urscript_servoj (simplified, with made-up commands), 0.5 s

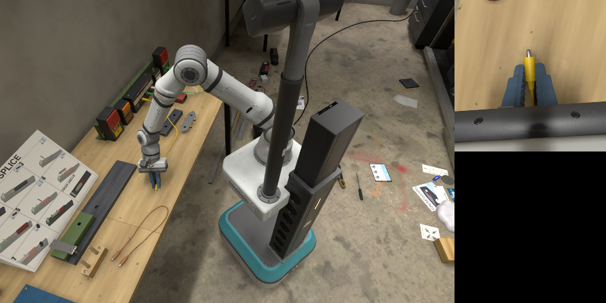R joints -54 43 110 46 38 -130, 276 465 15, -36 25 -90, 58 81 0, 12. Torso joints 487. Base. Camera -406 578 985, 51 -37 -77, -60 -80 -2
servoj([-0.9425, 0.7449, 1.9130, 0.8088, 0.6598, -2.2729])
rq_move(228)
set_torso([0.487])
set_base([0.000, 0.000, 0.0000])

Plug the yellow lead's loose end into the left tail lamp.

servoj([-0.9378, 0.6459, 1.9366, 0.7748, 0.6837, -2.1568])
rq_move(255)
